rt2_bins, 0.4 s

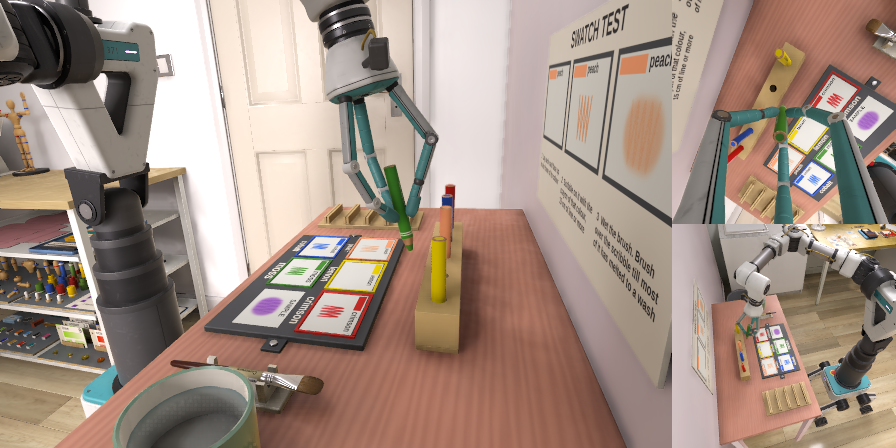R 642 -163 882, 24 -2 -97, -97 -2 -24, 9, tips 0 -15 198, 8 4 198, -9 4 198. Camera 732 -633 1024, -33 89 -31, 95 32 -7

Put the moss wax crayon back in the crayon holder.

0 143 123 104 128 128 128 237 128 128 128 128 128 128 128 128 128
